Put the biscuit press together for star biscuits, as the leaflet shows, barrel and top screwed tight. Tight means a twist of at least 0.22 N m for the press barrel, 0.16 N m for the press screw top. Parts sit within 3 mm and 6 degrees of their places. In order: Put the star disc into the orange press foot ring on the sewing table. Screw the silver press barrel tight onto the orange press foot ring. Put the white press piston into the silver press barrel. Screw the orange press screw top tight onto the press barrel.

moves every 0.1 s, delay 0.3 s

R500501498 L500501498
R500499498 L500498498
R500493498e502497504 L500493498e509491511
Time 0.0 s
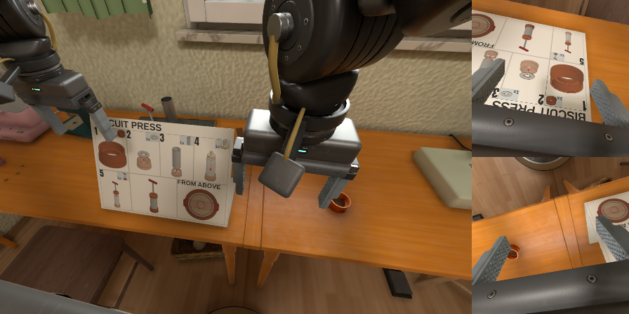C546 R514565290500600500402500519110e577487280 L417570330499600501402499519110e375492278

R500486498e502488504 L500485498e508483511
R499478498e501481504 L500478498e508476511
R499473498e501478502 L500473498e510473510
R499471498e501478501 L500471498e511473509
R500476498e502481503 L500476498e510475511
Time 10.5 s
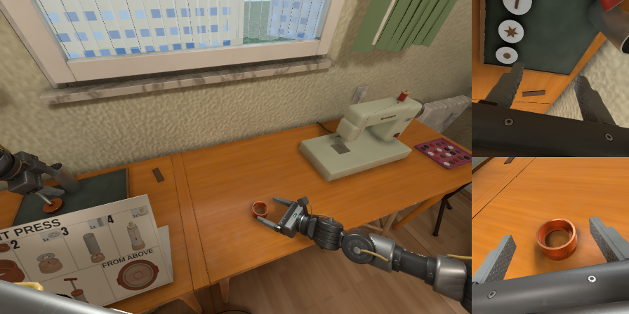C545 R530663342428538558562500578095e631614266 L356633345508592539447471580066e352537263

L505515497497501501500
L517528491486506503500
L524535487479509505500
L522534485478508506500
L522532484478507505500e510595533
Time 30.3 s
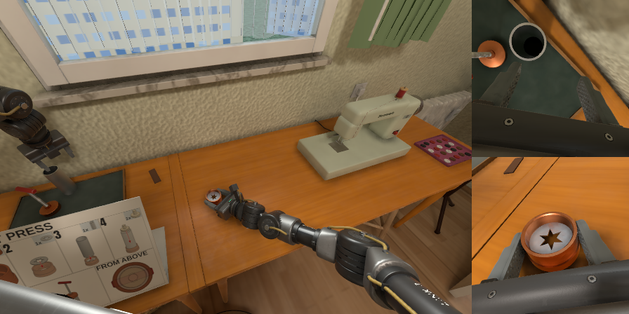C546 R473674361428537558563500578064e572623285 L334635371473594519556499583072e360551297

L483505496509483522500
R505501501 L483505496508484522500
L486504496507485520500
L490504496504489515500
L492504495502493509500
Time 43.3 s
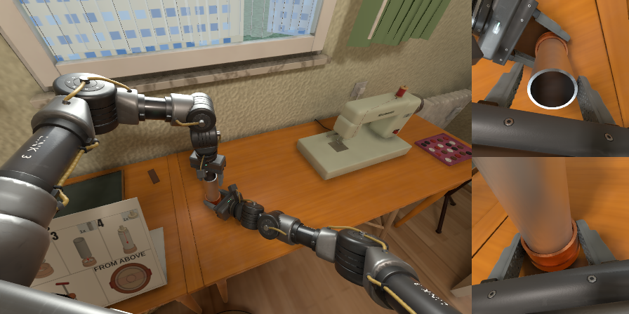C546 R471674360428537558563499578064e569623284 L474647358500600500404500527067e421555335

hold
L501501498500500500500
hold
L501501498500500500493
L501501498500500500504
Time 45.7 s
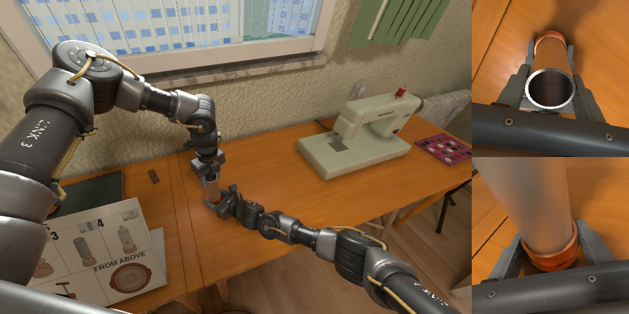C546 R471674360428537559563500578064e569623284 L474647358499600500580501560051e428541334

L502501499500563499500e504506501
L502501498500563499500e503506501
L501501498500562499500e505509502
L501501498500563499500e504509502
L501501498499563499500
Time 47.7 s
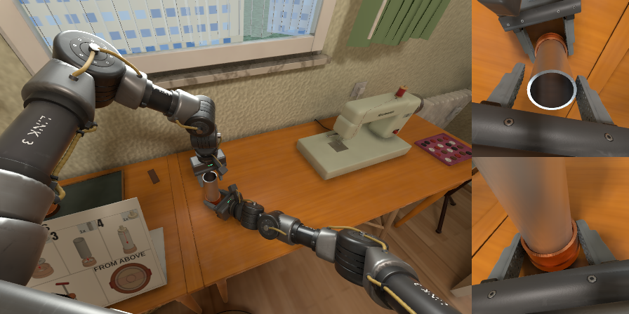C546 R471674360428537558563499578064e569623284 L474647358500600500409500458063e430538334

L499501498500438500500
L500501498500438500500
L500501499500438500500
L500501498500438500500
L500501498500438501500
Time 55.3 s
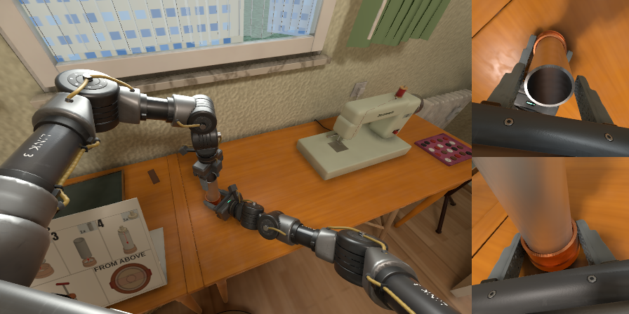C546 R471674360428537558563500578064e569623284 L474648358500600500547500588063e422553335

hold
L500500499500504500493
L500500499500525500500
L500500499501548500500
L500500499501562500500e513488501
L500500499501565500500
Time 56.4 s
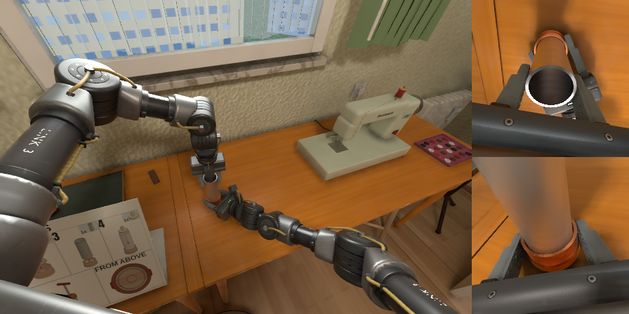C546 R471675360428537559563500578064e569623283 L474649358500600499599501511052e425548335

L503501499500565499500e507505501
L503501498500565499500
L503501498500565499500e505506501
L503501498500565499500e505506501
L503501498499563499500e504510502
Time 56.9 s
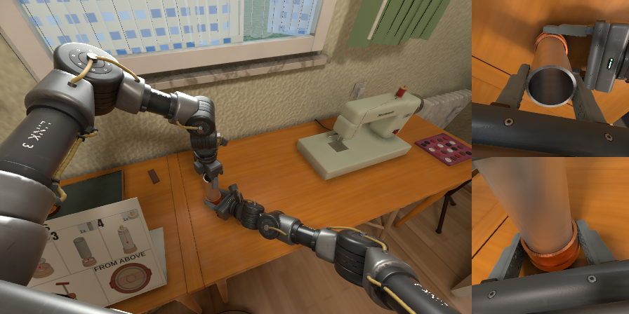C546 R472674360428537559563500578064e569623284 L473648358499600500554501416052e427542335

L502501498499554499500
L502501497499542499500
L502501497499535499500
L502501497499534500500
L501501497500535500500
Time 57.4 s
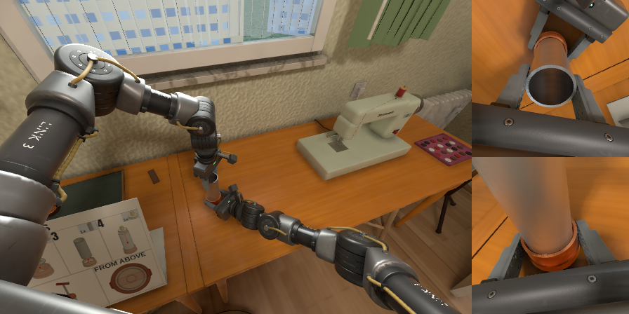C546 R472675360428537558563500578064e569623283 L474649358499600501454500411052e427543334

L501500497500533500500
L500500498500522500500
hold
hold
hold
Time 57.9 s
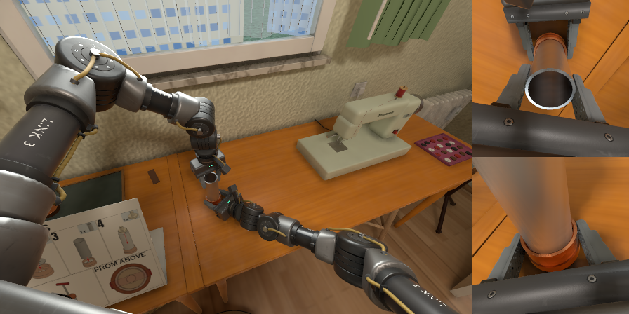C546 R472675360429537560565500576064e569624283 L474649358500600500414500449051e429540334

L500500498500502500514
hold
hold
hold
hold
hold
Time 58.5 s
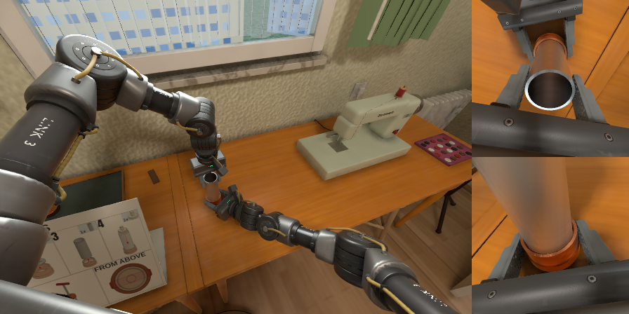C546 R471675360429537559564500577064e569624283 L474649358500600500410500457057e430539334

L500498499
L500493499
L500482498
L499470498
L494468497501495500500
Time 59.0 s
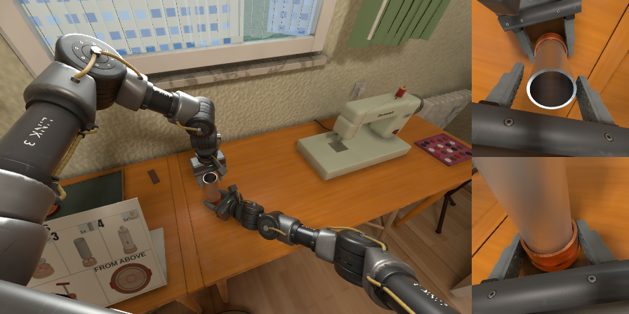C546 R471675360428537558563500578064e569623283 L474648358500600500409500458066e430539334

L485475496500488500500
L470487494500478500500
L453494493500469500500e458511496
L439500492500463501500e445515492
L431502492499461500500e442520488
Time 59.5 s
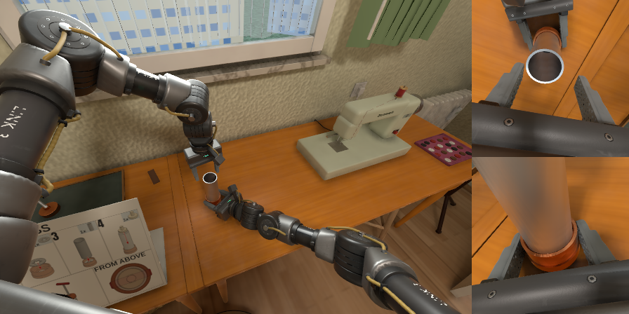C546 R471675360428537558563500578064e569623284 L470636358500600500414500449066e425530332

L428503494500460500470e440522483
L428506494500460500500
L428510493500460501500
L428513492500459501500
L429515490500460501500
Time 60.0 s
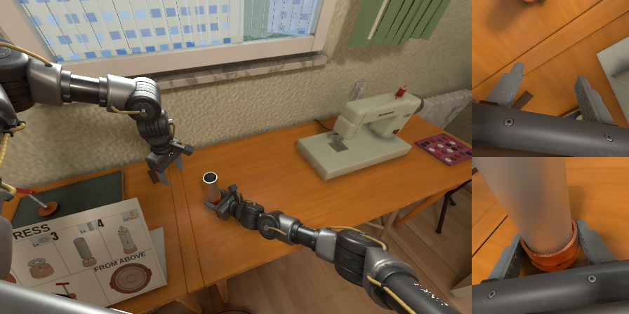C546 R472675360428537558563500578064e569623284 L439635355500600500462501408066e395535325

L430516489500460500500
L430517485500460500500
L431517482500460500500
L433517479501461501500
L434517477501460501500
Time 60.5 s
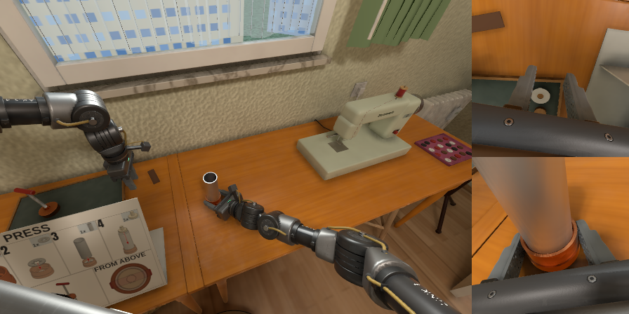C546 R472675360428537558563500578064e569623283 L404642351500600500530500405036e369544308

L434517473500459501500
L436517472500460500500
L437516471500460501500
L439516470500460501500
L440514471500460501500
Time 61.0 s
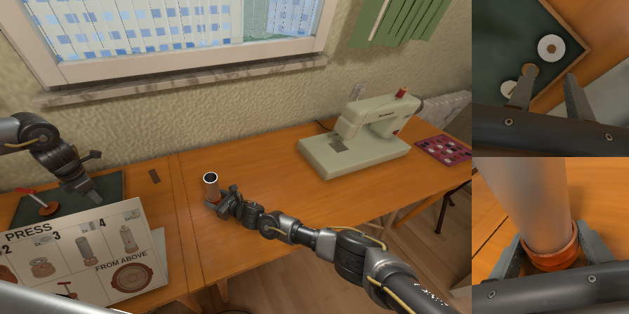C546 R473675361428537558563499578064e571623284 L372651340500600500584500446036e354553289

L442513474500461501500
L443510477500463501500
L442507479500468501500
L442504480500477501500
L444503481500487501500
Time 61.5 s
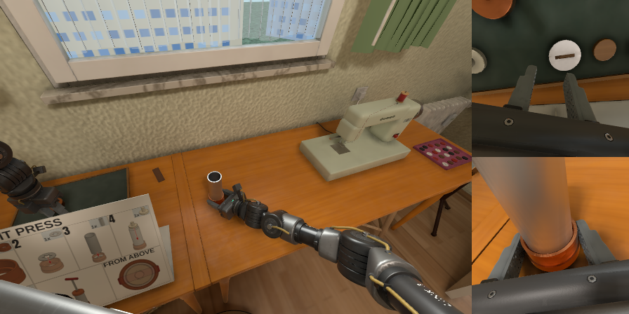C545 R480675363428538558563499578064e581623287 L346660329501600500599499511036e355559276

L455502485
L472500490500498500500
L489498494
hold
L505497496500500501500
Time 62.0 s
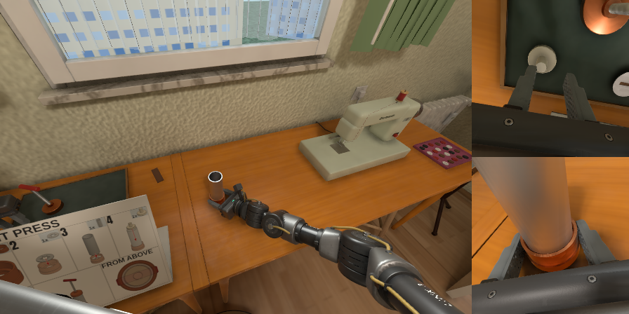C545 R479675363428537558563500578064e580623287 L318663321500600500592500538036e353560274

hold
hold
hold
L506498496
hold
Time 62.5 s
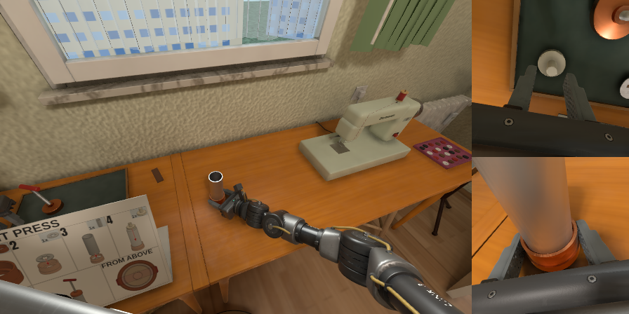C545 R479675363428537558563500578064e579623286 L315662321500600500592500538036e353561275

L506498496
hold
L506501496
L507503496
L508509495
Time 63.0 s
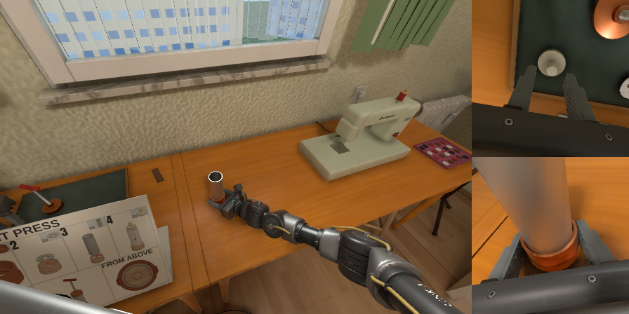C545 R479675363428537558563500578064e579623286 L315662320500600500592500538036e353561274

L508515495
L507518495
L505518496
L505512497
L504506497
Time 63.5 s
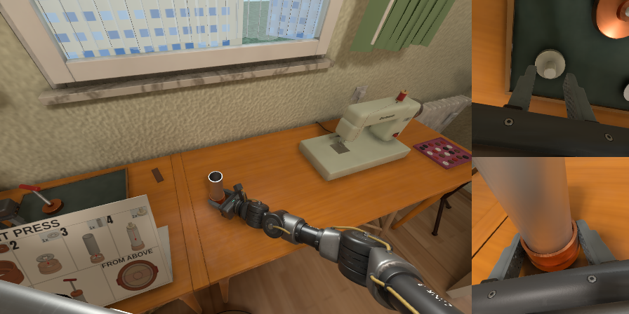C545 R479675363428537558563500578064e579623287 L316667320500600500592500538036e353561275

hold
L504499497
hold
L504498497500499500471
hold
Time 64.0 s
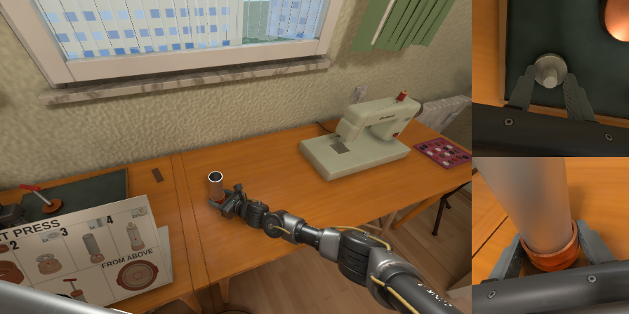C545 R479675363428537558563500578064e580623286 L317672320500600500592500538036e354564278

hold
hold
hold
hold
hold
hold
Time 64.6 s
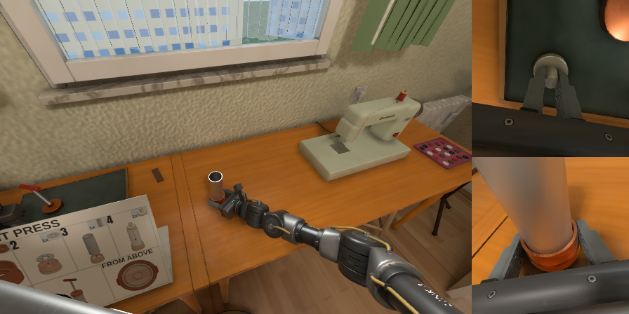C545 R479675363428537558563500578064e580623286 L317672320500600500592500538015e354564278

L505493497
L505488497
L507478498
L512471499
L526474503
L540483506500500500500
L556493510499501499500
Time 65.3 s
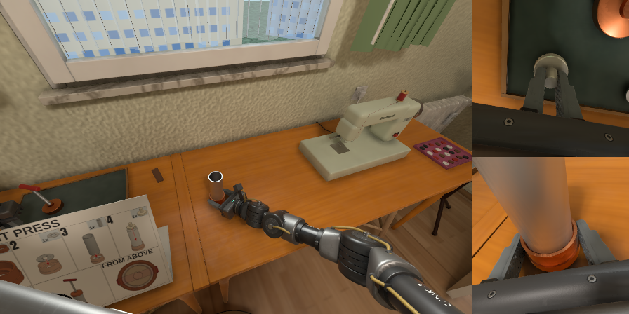C545 R479675363428537558563500578064e580623286 L318667320500600500593500538014e353562275

L566498513499502499500
L571500516499502499500
L571500519499502499500
L571497524499502499500
L569493526499502499500
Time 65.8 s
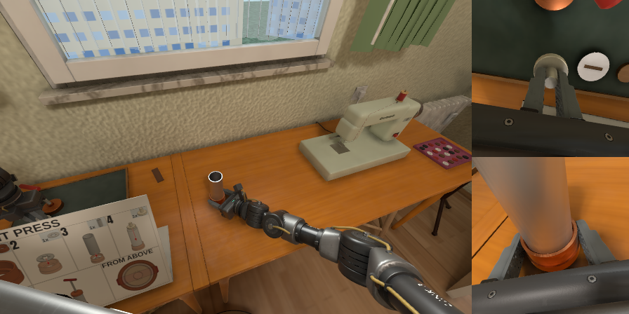C545 R479675363428537558563500578064e580623286 L340661326499600501593501536014e352560270

L567485529500502499500
L568478531500502500500
Re485498503 L567472530500502500500e523492541
L569468529499503500500
L569466526
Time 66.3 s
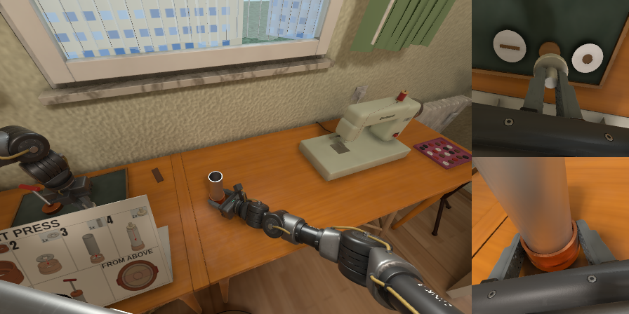C545 R479675363428537558563500578064e580623286 L372657339500600501594500533014e357559285

L570466523499502500500e530480537
L570467518500502500500e533473534
L571468514500503500500e535472531
L573474510e536476528
L572481506500502499500e539482526
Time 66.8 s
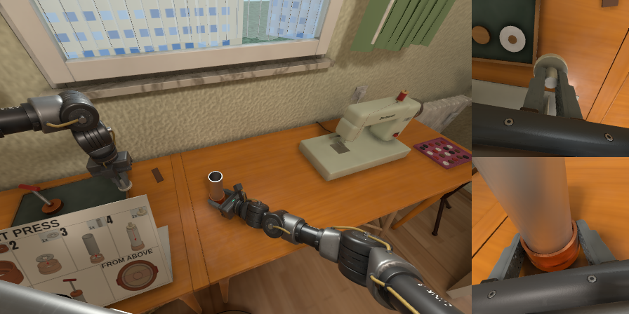C545 R479675363428537558563500578064e580623286 L405641353499600500596500529014e372552307

L572488503500503500500
L572494500
L571498498500502499500
L569500498500502499500
L565501500500503499500
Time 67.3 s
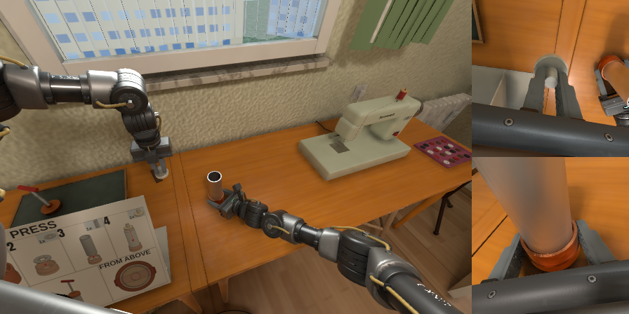C545 R477675362428537558563500578064e576623285 L438631357499600500597501525014e392539323

L559502500e558502517
L546504501501502498500e552505513
L534506502501501499500
L522507501
L511506500
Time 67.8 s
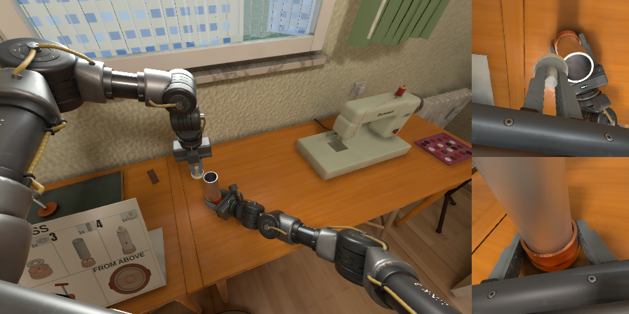C546 R472674360428537558563500578064e569623284 L466631356499600500598501522014e411539331

hold
hold
hold
hold
L501501498
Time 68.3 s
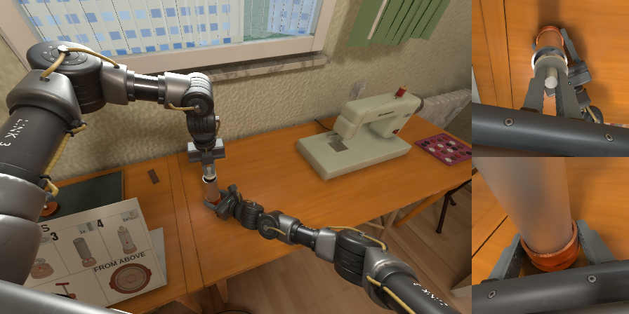C546 R471675360428537558563500578064e569623284 L474633358500600500598500521014e421541333

hold
hold
hold
L500501498
L500502498
L499505498
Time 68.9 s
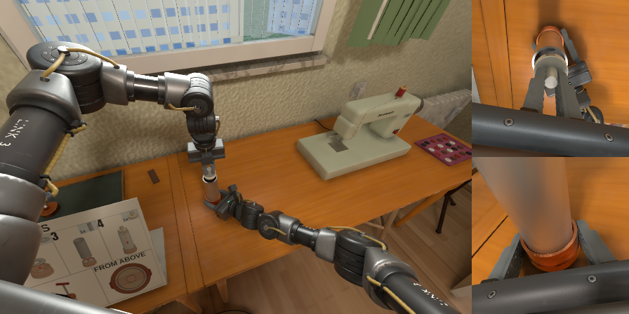C546 R471675360428537558563500578064e569623284 L474633358500600500598500521014e421541333

L499507498
L499506499
L500504499
hold
hold
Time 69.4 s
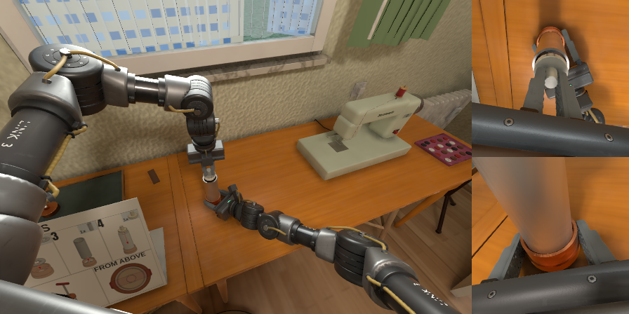C546 R471675360428537558563500578064e569623284 L474635358500600500598500521014e421542334

hold
L500501497
L500502497
L500505497
L501508498
L501510498
L500510498
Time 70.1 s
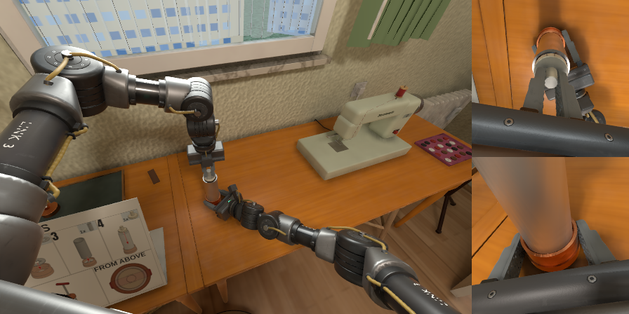C546 R471675360428537558563500578064e569623284 L474636358500600500598500521014e421543334

L500507498
L500504498500500500512
hold
L500501498
hold
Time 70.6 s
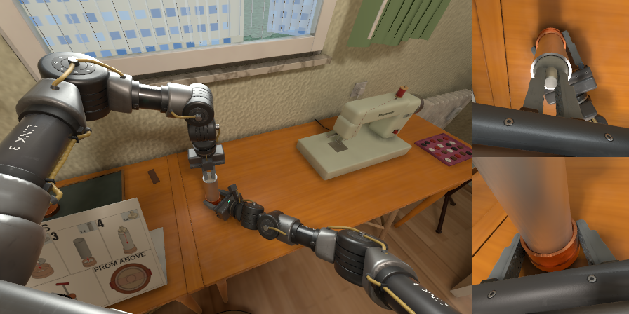C546 R471675360428537558563500578064e569623284 L474640357500600500598500521014e421545334

hold
hold
L500496498
L499491498
L494483498500501500500
L486478498
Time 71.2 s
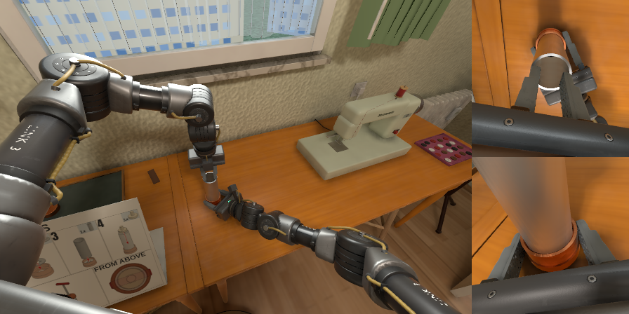C546 R471675360428537558563500578064e569623284 L474641358500600500598500521026e421546334

L470481498500502500500
L453489499500503500500
L438497500500504500500e455496487
L430500500500505500540
L426500501501505501540
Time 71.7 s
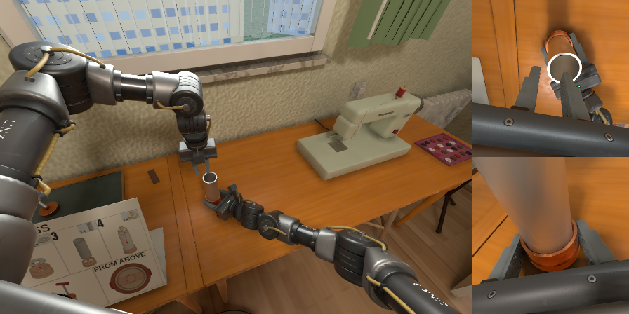C546 R471675360428537558563500578064e569623284 L465632358500600500598500519026e415541332

L427500501503505501540
L428500500506504501540
L428500499509504501535e453505469
L428500497510505501500e453505464
L430499495511505501500
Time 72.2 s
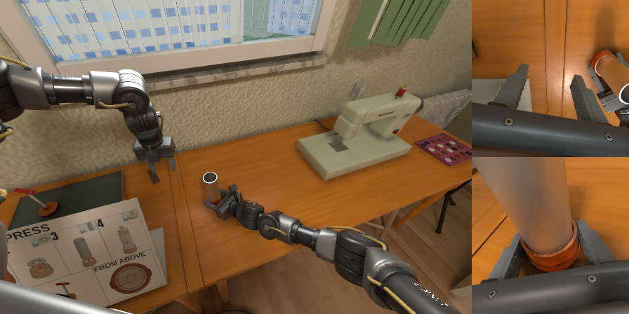C546 R471674360428537558563500578064e569623283 L431632359500600503599500511062e388539321

L431499492512504501500
L431499490512504501500
L433499489512505501500
L433499488511505501500
L433499487511505500500
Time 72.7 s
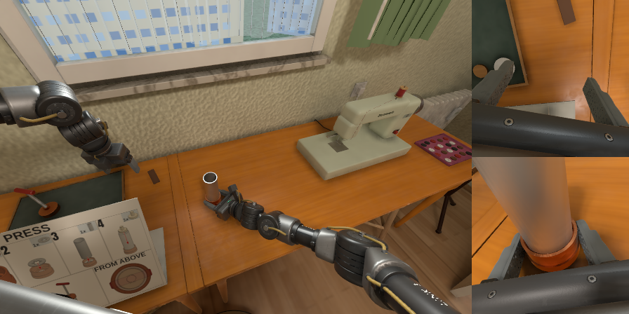C546 R472675360428537558563500578064e569623283 L396632357500598521600500503090e360543298

L434498487511505500500
L436498488510505500500
L438499489508504500500
L440500491504504501500
L442501493502505501500
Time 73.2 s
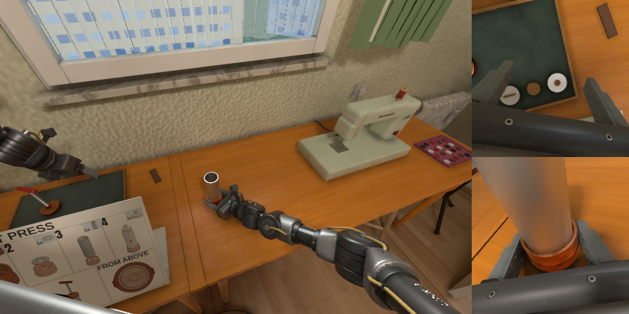C546 R475675361428538558563499578064e574623285 L365632352503592539600499494090e348556269

L445502495501505501500
L445506493501504501500
L452507493500503501500
L463507493500502500500
L480505495
